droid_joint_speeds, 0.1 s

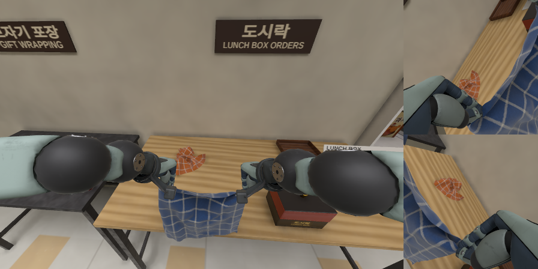R joints 154 34 68 131 63 -13 -4, 401 -101 345, 0 0 -100, 98 21 0, 0, tips 12 27 104, 16 36 103, 3 35 104, -11 38 102. L joints 150 40 73 131 68 -13 -9, 400 115 347, -1 0 -100, -97 25 1, 0, tips 12 -36 104, 16 -42 105, 2 -39 106, -10 -39 102. Torso joints 743. Base. Camera 141 6 696, 83 5 -55, 7 -100 0

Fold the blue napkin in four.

[-0.37, -0.08, -0.23, 0.44, -0.16, 0.73, 0.33, 1.00, 0.000, 0.000, 0.000, 0.000, 0.000, 0.000, 0.000, 0.000, 0.000, 0.000, 0.000, 0.000, -0.35, -0.03, -0.24, 0.43, -0.18, 0.69, 0.30, 1.00, 0.000, 0.000, 0.000, 0.000, 0.000, 0.000, 0.000, 0.000, 0.000, 0.000, 0.000, 0.000, 0.002, 0.000, 0.000, 0.00]
